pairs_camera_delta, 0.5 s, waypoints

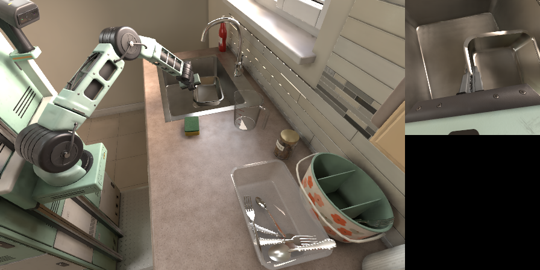R -53 -284 1152, 17 7 98, 96 -24 -15, 3. Camera 1551, -4 -68 -73

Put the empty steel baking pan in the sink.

position x=+1 y=+55 z=+54 rotation rx=-3.1 ry=-0.9 rz=-2.1 grip=-2
